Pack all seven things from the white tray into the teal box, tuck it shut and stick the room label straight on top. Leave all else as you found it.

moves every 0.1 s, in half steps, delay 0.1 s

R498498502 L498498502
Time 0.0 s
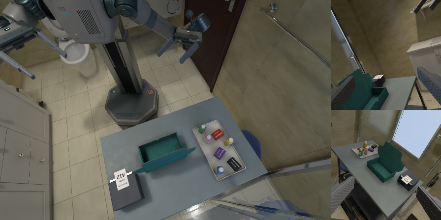C562 R387604354572550452453485413128e277625367 L496630385437507422426525562128e506681493

B501503505
B504509517
B508518533
B512526548
R510500500 B514533559
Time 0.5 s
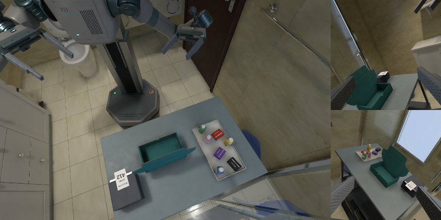C562 R399603352576549457459485410128e286625359 L505630390443507418422525557128e509681497

B516538567
B516539570
B515537568
B514534562
B512528552
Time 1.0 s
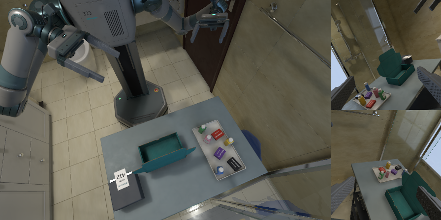C562 R450604350583550477482485403128e336625330 L544630413465507407410525536128e519681517

B509520538
B505511521
hold
hold
hold
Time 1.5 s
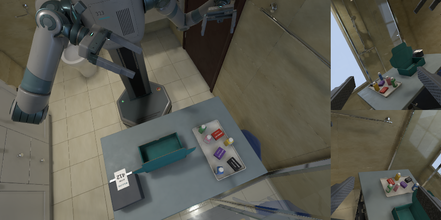C562 R468604353585550485492485402128e362625320 L555630424474507404407525527128e522681528

hold
hold
hold
hold
hold
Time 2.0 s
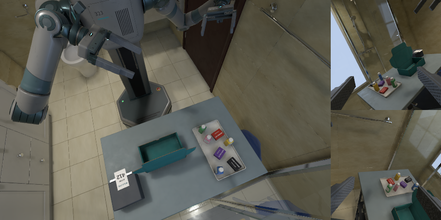C562 R468604353585550485492485402128e362625321 L555630424474507404407525527128e522681528

R485504473500500500460 L516498484497494493500
R478510441502498501460 L539502464495486489500
R467516407504498505460 L571504432492474480500
R460520389504496508460 L596504406489464470500e534528433
R455522379508494510460 L621496384485456458500e544534409
